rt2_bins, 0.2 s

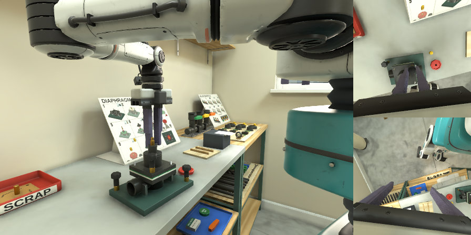R 322 -280 1149, 0 0 -100, 0 100 0, 128. L 473 223 954, -1 0 -100, 32 -95 0, 24. Base. Camera -71 461 1113, 85 -51 -13, -51 -86 0

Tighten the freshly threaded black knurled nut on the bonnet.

0 128 128 128 128 128 128 0 129 128 128 129 128 36 224 128 128 128
